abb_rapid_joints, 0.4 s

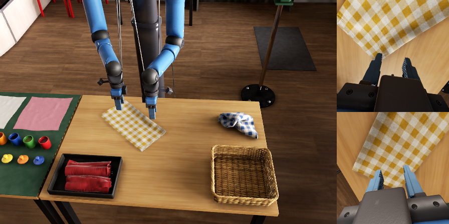R joints -34 -1 99 -2 -94 -65, 390 -18 85, 8 1 -100, 98 15 8, 45. L joints -9 -6 104 -2 -93 -72, 419 169 85, 10 2 -99, -98 -15 -10, 46. Torso joints 779. Base. Camera 1403 510 1156, -67 -18 -72, -22 97 -3
T_ROB_R: MoveAbsJ [-33.7,-1.0,99.0,-2.0,-93.6,-65.3], vmax, fine, tool0;
T_ROB_R: g_MoveTo 45.3;
T_ROB_L: MoveAbsJ [-9.1,-5.6,103.8,-2.0,-92.8,-72.5], vmax, fine, tool0;
T_ROB_L: g_MoveTo 45.7;
Set_torso [778.9];
Set_base [0.0,0.0,0.0];

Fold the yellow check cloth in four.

T_ROB_R: MoveAbsJ [-30.5,9.2,86.4,0.3,-93.6,-93.7], vmax, fine, tool0;
T_ROB_R: g_MoveTo 52.3;
T_ROB_L: MoveAbsJ [-16.2,-4.8,102.5,-1.9,-95.9,-39.9], vmax, fine, tool0;
T_ROB_L: g_MoveTo 52.7;
Set_base [0.0,-0.1,0.0];
